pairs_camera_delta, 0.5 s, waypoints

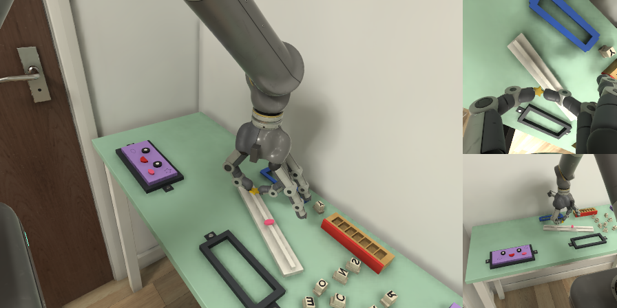R 56 83 672, -7 82 56, 93 26 -27, 14, tips 0 -21 158, 30 111 167, 0 16 160, -30 111 167. Camera 509, 7 -83 -56

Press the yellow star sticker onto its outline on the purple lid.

position x=-113 y=-52 z=+37 rotation rx=+1.8 ry=-25.6 rz=-17.0 grip=-14 thumb thumb_x=+0 thumb_y=+2 thumb_z=-1 index index_x=+0 index_y=+0 index_z=+0 middle middle_x=+0 middle_y=-3 middle_z=-1 ring ring_x=+0 ring_y=+1 ring_z=+0
